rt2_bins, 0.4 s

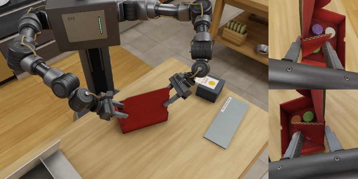R 618 131 162, -12 76 -64, 99 12 -4, 46. L 588 320 163, 11 -76 -64, -98 -18 4, 46. Base. Camera 1230 106 938, -68 9 -73, 16 99 -3

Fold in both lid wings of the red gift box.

0 128 129 128 128 128 130 148 129 127 128 128 128 125 149 128 128 128
